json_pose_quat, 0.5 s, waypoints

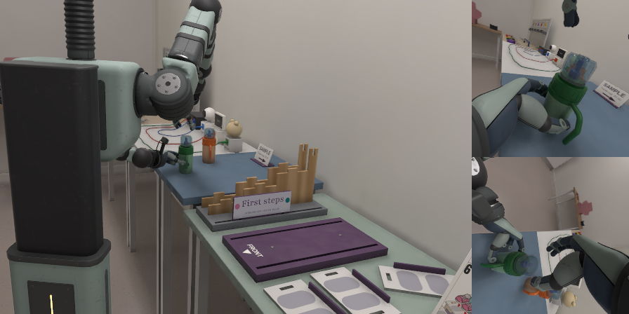R 560 -161 181, 28 -21 -94, 57 82 -1, 56, tips 13 5 104, 20 73 105, 5 73 105, -8 34 55. L 568 -160 45, 37 -86 -34, -92 -40 0, 56, tips 13 -5 105, 20 -73 105, 5 -73 105, -9 -36 47. Base. Camera -948 -432 516, 96 5 -28, 7 -100 5
{"right": {"position": [0.560, -0.161, 0.181], "rotation": [0.167, 0.293, 0.940, -0.058], "gripper": 0.056, "thumb": [0.013, 0.005, 0.104], "index": [0.020, 0.073, 0.105], "middle": [0.005, 0.073, 0.105], "ring": [-0.008, 0.034, 0.055]}, "left": {"position": [0.568, -0.160, 0.045], "rotation": [0.314, 0.684, -0.452, 0.479], "gripper": 0.056, "thumb": [0.013, -0.005, 0.105], "index": [0.020, -0.073, 0.105], "middle": [0.005, -0.073, 0.105], "ring": [-0.009, -0.036, 0.047]}, "base": [0.000, 0.000, 0.000]}

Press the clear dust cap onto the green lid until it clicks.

{"right": {"position": [0.521, -0.151, 0.224], "rotation": [0.172, 0.289, 0.940, -0.060], "gripper": 0.055, "index": [0.020, 0.074, 0.105]}, "left": {"position": [0.557, -0.136, 0.055], "rotation": [0.312, 0.686, -0.452, 0.477], "gripper": 0.067, "thumb": [0.013, 0.000, 0.105], "index": [0.020, -0.079, 0.105], "middle": [0.005, -0.079, 0.105], "ring": [-0.009, -0.034, 0.055]}}
